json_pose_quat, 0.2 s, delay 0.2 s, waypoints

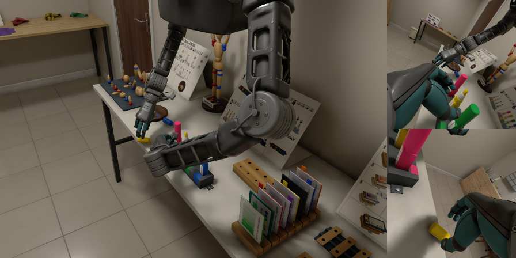R 102 -245 859, 14 -21 -97, 84 55 0, 50, tips 15 14 124, 24 79 126, 6 80 126, -10 40 66. L 132 32 960, -89 -6 -46, -8 100 3, 40, tips 15 -19 125, 24 -75 126, 6 -74 125, -10 -40 66. Base. Camera 683 706 1585, -57 -62 -54, -74 67 1
{"right": {"position": [0.102, -0.245, 0.859], "rotation": [0.113, 0.473, 0.872, -0.059], "gripper": 0.050, "thumb": [0.015, 0.014, 0.124], "index": [0.024, 0.079, 0.126], "middle": [0.006, 0.080, 0.126], "ring": [-0.010, 0.040, 0.066]}, "left": {"position": [0.132, 0.032, 0.960], "rotation": [0.521, 0.045, -0.852, 0.007], "gripper": 0.040, "thumb": [0.015, -0.019, 0.125], "index": [0.024, -0.075, 0.126], "middle": [0.006, -0.074, 0.125], "ring": [-0.010, -0.040, 0.066]}, "base": [0.000, 0.000, 0.000]}

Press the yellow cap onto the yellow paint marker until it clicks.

{"right": {"position": [0.100, -0.246, 0.851], "rotation": [0.115, 0.473, 0.872, -0.060], "gripper": 0.049, "thumb": [0.015, 0.014, 0.125]}, "left": {"position": [0.140, 0.133, 0.985], "rotation": [0.367, 0.073, -0.927, 0.015], "gripper": 0.041, "thumb": [0.016, -0.019, 0.125], "index": [0.024, -0.074, 0.126], "middle": [0.007, -0.075, 0.125], "ring": [-0.010, -0.040, 0.065]}}
